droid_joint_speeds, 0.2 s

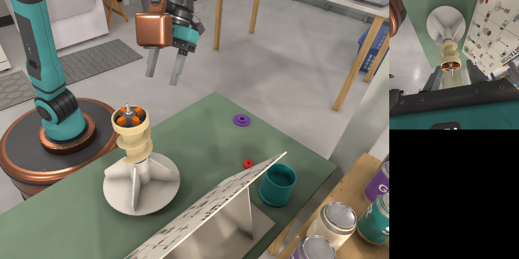R joints -7 6 87 -32 90 94, 722 -43 356, 3 -53 -85, 100 6 0, 58. Base. Camera 1092 -475 724, -39 61 -69, 84 55 2

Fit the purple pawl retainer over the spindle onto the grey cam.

[-0.17, -0.07, 0.21, 0.01, -0.40, -0.39, 0.47, 0.000, 0.000, 0.00]
